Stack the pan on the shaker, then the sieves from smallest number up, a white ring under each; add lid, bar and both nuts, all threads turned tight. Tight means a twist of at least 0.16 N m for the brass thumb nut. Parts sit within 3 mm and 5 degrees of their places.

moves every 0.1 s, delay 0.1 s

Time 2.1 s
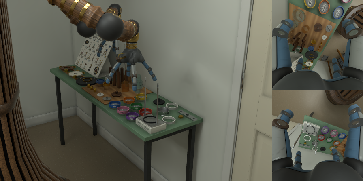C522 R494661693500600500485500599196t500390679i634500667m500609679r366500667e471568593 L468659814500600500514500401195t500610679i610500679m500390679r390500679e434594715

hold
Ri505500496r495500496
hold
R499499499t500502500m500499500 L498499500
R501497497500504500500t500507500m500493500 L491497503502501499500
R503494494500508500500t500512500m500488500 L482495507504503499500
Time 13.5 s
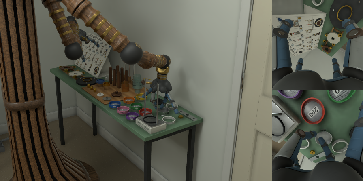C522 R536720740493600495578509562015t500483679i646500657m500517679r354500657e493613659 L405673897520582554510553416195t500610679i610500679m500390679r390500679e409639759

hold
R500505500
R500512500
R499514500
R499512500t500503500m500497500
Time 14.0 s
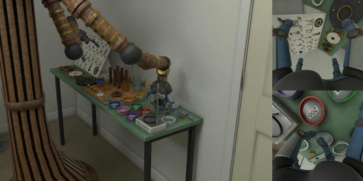C522 R536725740493600495578509562015t500483679i646500657m500517679r354500657e492615661 L405673897520582554510553416195t500610679i610500679m500390679r390500679e409639759

R499509500t500505500m500495500
R499507500t500505500m500495500
R499503500t500505500m500494500
Rt500505500m500494500
Rt500506500m500494500
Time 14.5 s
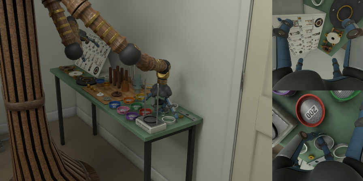C522 R536728741493600495578509562001t500490679i646500657m500510680r354500657e491616662 L405673897520582554510553416195t500610679i610500679m500390679r390500679e409639759

Rt500503498i499500501m500495497r501500501
Rt500508494i494500505m500487491r506500505
Rt500513490i493500506m500479485r507500506
Rt500515490i492500506m500479485r508500506
Ri492500506m500479486r508500506
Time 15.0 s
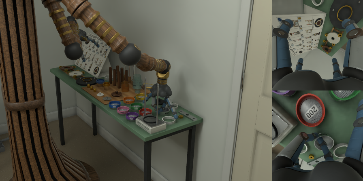C522 R536728741493600495578509562000t500491678i639500663m500508678r361500663e491616662 L405673897520582554510553416195t500610679i610500679m500390679r390500679e409639759

Ri492500506r508500506
Ri492500505r508500505
Ri492500505r508500505
Ri492500505r508500505
Ri492500505r508500505
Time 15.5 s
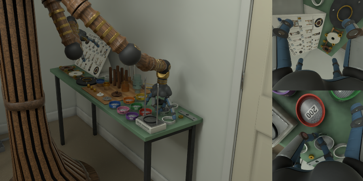C522 R536728741493600495578509562000t500492678i627500671m500508678r373500671e491616662 L405673897520582554510553416195t500610679i610500679m500390679r390500679e409639759

Ri491500505r509500505
hold
Ri495500502r506500503
Ri496500502
hold
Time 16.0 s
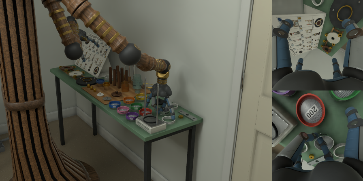C522 R536728740494600494578509562000t500492678i617500676m500508678r379500675e491616663 L405673897520582554510553416195t500610679i610500679m500390679r390500679e409639759

hold
hold
R499498500
R499495500
R499490499
R499487499r502500501
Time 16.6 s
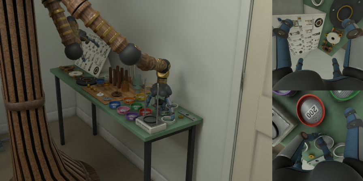C522 R536726741493600495578509562000t500492678i616500677m500508678r383500677e491615661 L405673897520582554510553416195t500610679i610500679m500390679r390500679e409639759

R499485500
R499484501e506493498
R499485500
R499487499
hold
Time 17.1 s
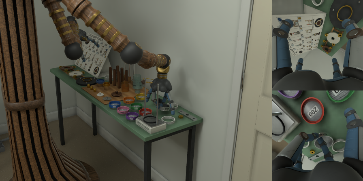C522 R536719740493600495578509562000t500492678i616500677m500508678r384500677e493613658 L405673897520582554510553416195t500610679i610500679m500390679r390500679e409639759

R499497501
hold
hold
hold
R494488501
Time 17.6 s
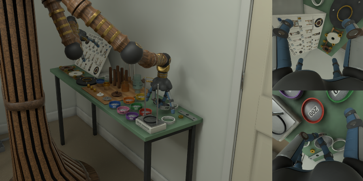C522 R536718741493600495578509562000t500492678i616500677m500508678r384500677e493612658 L405673897520582554510553416195t500610679i610500679m500390679r390500679e409639759

R488478504
R479478508
R469483512e498501497
R459488516501500499500e495505498
R453492517e492509499
